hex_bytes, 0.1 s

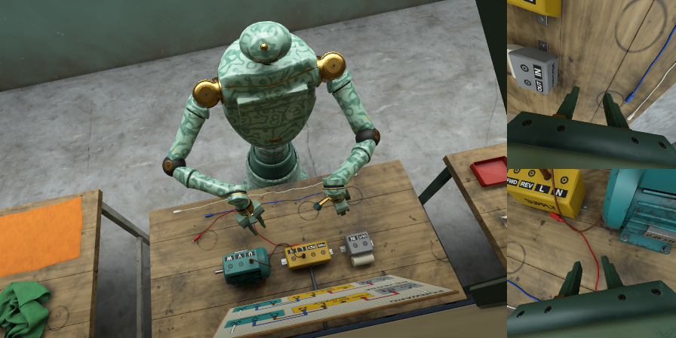R -94 1254 401, 33 87 -37, -75 1 -66, 36. L 241 1212 468, 25 97 -1, -23 7 97, 44. Base. Camera 1320, -8 87 48, 100 9 0

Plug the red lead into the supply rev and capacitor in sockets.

81081B8318077C97E4ABE80380282D7C678C872989800800800
